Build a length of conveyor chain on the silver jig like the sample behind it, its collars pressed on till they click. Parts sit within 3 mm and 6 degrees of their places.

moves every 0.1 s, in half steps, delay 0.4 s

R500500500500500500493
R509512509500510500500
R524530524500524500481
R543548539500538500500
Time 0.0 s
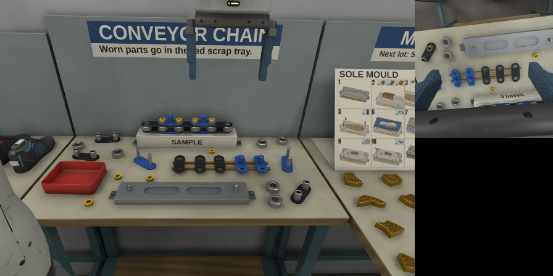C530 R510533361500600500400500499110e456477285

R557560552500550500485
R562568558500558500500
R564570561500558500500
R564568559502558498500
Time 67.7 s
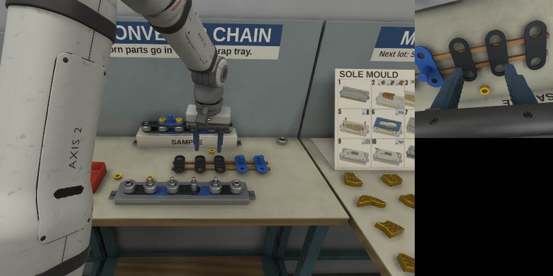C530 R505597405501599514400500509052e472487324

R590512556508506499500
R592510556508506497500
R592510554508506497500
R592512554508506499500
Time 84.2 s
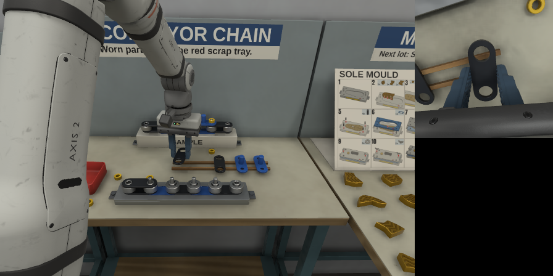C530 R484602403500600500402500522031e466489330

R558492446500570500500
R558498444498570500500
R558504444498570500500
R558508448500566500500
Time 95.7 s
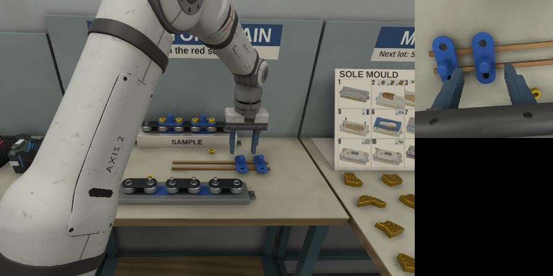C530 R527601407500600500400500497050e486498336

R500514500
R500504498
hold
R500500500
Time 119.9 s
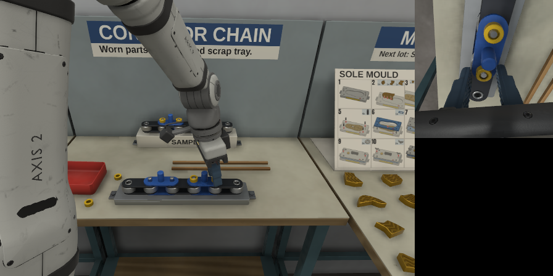C530 R507600375517599505471500596031e467481309

R402484523497500508508
R400498525497500508500
R398506523497500508500
R398516523497500508500
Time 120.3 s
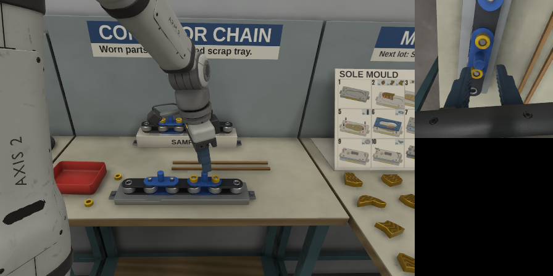C530 R498590377514599504471500596031e463479303

R400524523499500508500
R404532523499500508500
R406538524499500508500
R410548524497500508500
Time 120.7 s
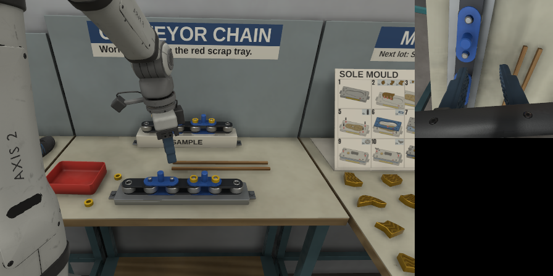C530 R479588381510599503471500596039e459479304

R418552520497500508500
R437548514
R457538509500500504500
R480522505
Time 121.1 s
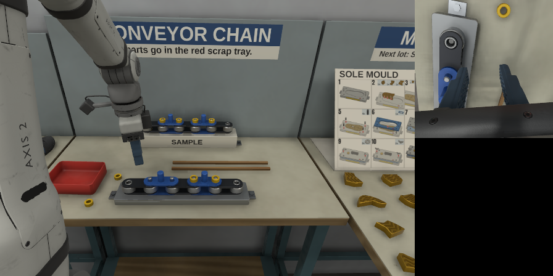C530 R458594386505600501471500596039e455481311

hold
hold
R500500500
R500502500
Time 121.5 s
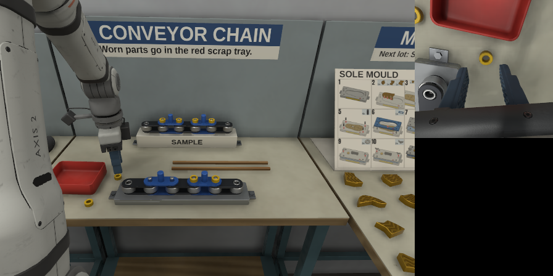C530 R441605390501600500471501596039e450485321

R498512500
R498524498502500502500
R500530498
R502528498500500500462
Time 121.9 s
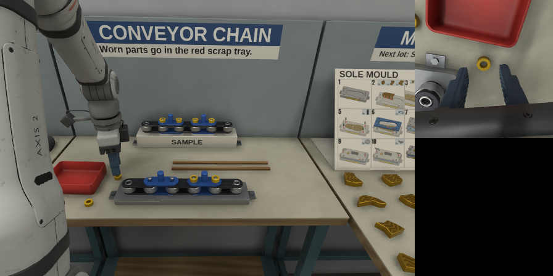C530 R441606390500600500471500596039e450485322

R500520500
R498512502
R500504500
hold
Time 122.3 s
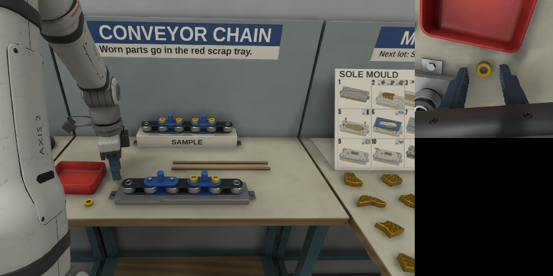C530 R440610390499600500471499596039e450486324

hold
hold
hold
hold
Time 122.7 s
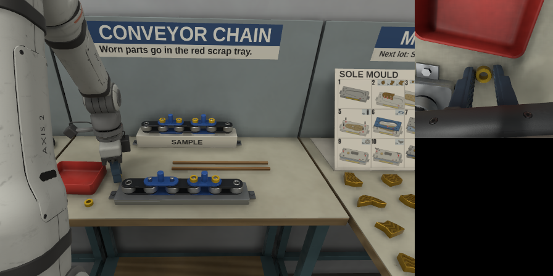C530 R440613390500600500471500596019e450487326

R502474500
R506446498
R521422491
R537416483
R558424474
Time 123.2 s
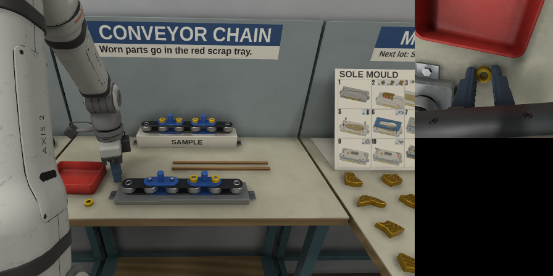C530 R440613390500600500471500596019e450487326

R576440469
R589460466
R593478462
R595494460
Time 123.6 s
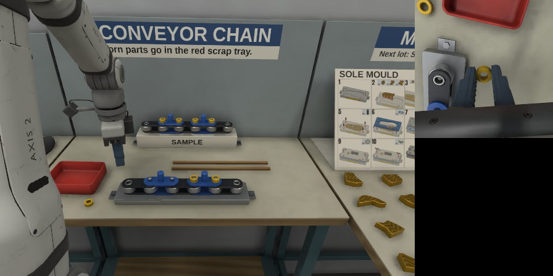C530 R446596388499600501471499596019e452482315

R593508462498500498500
R576516471
R554520480
R527512490
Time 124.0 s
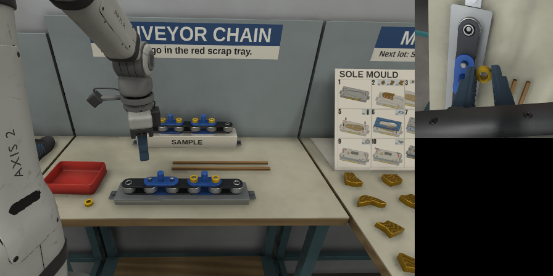C530 R465588380499600501471499596019e457479303

R508504497
hold
hold
R500514502
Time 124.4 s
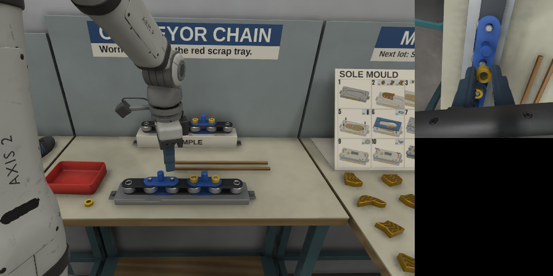C530 R480591374500600500471500596019e460479301

R500528502
R500532502
R500530500
R500524500
R500516500
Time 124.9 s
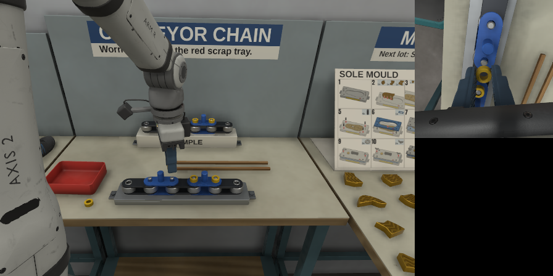C530 R480593374500600500471500596019e460479302

R500514500
R500520500
R500518500
R500518500
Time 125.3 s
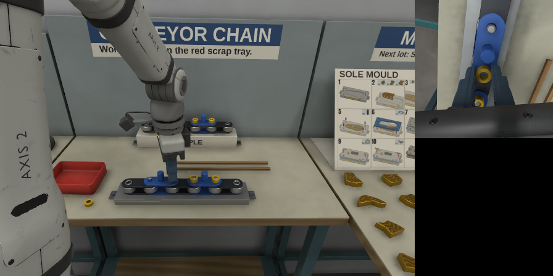C530 R480599374500600500471500596019e462480306

hold
hold
R500510502
R500502502500500500512
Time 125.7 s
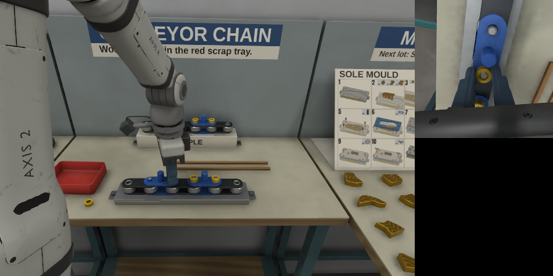C530 R480601374500600500471500596019e462480308

R500500500500500500500
hold
hold
R500494500
R500474500
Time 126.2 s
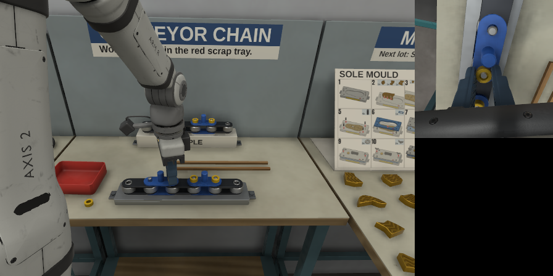C530 R480601374500600500471500596022e462480307

R496454498500498500500
R477450480500482500500
R452460465500466500503
R429480459500454500500
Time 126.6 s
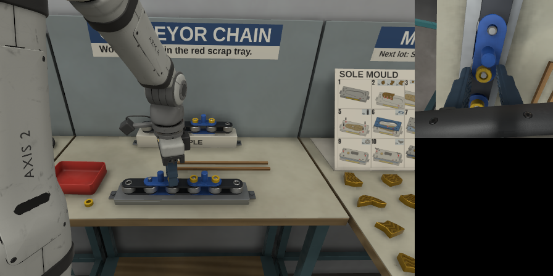C530 R480600374500600500471500596031e462480307

R412498466500450500508
R406510473498448500500
R403518479498446500500
R403524485500446502500
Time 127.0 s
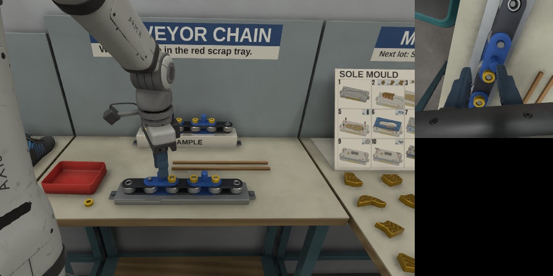C530 R473591369500600500455500589031e458478297

R404530491500448502500
R408540498500448502500
R416546504500450502500
R439544510500460502500
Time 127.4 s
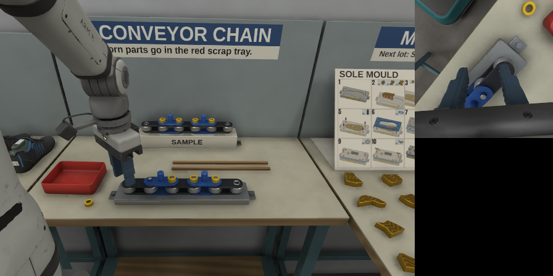C530 R455593364501600500427501569039e455477290

R463536513500472502500
R483522511500484502500
hold
hold
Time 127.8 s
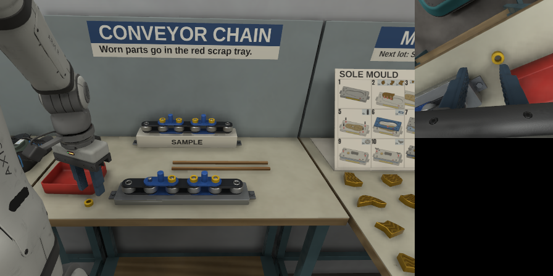C530 R436601363501600500407501536039e452478297

R500500500
R498502500
R498512500
R500524500500502500500
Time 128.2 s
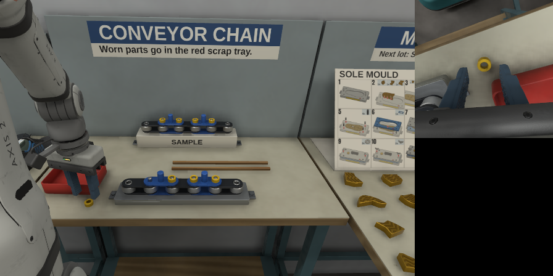C530 R431605364500600500403500522039e449479303

R500530502
R500528502500500500462
R500520500
R500512500
